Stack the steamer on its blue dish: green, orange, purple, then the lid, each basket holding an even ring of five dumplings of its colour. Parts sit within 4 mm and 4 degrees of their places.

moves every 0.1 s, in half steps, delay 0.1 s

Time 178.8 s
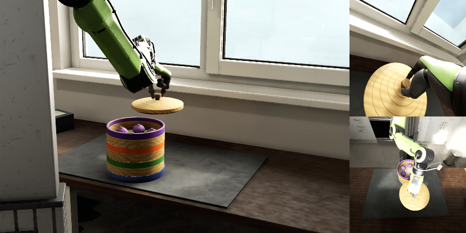C516 R482606698496600506579499561014t515526624i516565625m507545563r490543556e473574606

R455472413
R459484406
R462494404
R465500403
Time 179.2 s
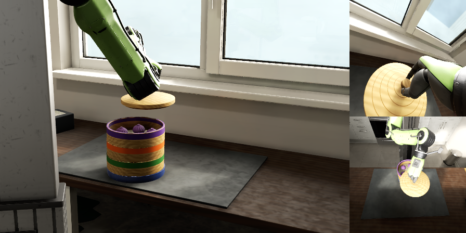C516 R474600680497600506580499559014t515526624i516565625m507545562r490543556e477577592

R470504403500498500500
R474506407500496500500
R480510417498494499500
R485512429497494501500
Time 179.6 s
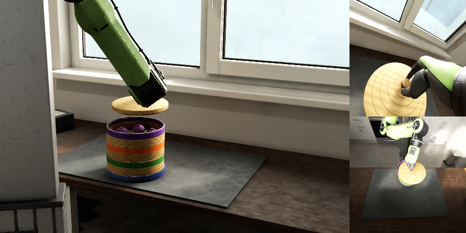C516 R469600660497600507579498561014t515526624i516565625m507545562r490543556e483576577

R488514444497496501500
R492516460497496501500
R493518474499496502500
R497516485
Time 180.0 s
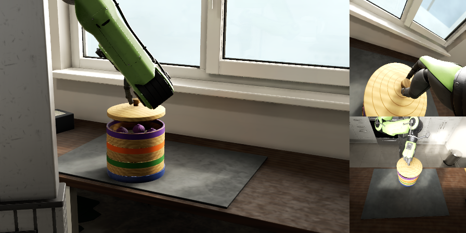C516 R467604650497600505577499564014t515526624i516565625m507545562r490543556e486574567

R499512493
R499506497499500502500
R498502499
hold
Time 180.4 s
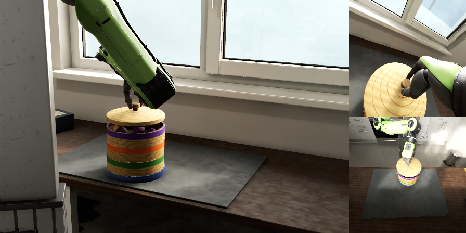C516 R467606648496600505577500564014t515526624i516565625m507545562r490543556e486574566

hold
R500504500500496500500
R500510500500494500500
R500518500502494501500
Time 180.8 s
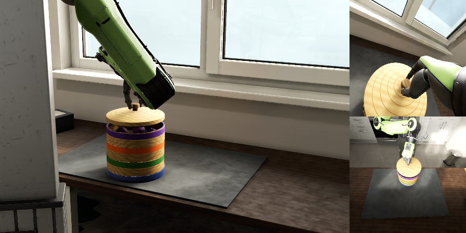C516 R467607648496600505576500565014t515526624i516565625m507545562r490543556e486574565

R500522500501496503500
R500520500
R500516500499498502500
R499508502
